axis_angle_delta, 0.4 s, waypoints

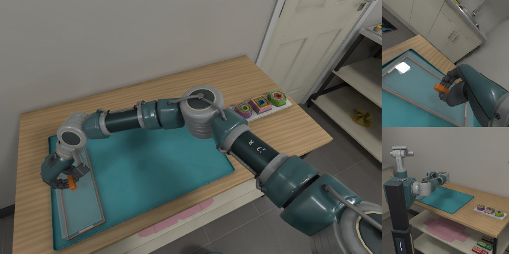R 656 61 884, 1 0 -100, 38 93 0, 12, tips 15 32 124, 24 58 125, 6 58 125, -10 40 59, -21 40 54. Base. Camera 231 10 1493, 36 -47 -80, -77 -64 3

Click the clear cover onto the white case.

position: -0.6 -1.5 3.7; rotation: 0.01 0.05 -1.00 1.7; gripper: 0.0; thumb: 0.1 1.1 -0.3; index: -0.1 -0.6 -0.2; middle: 0.0 -0.6 -0.2; ring: 0.0 0.1 -0.2; little: 0.0 0.1 -0.3
base: 0.0 0.0 0.0
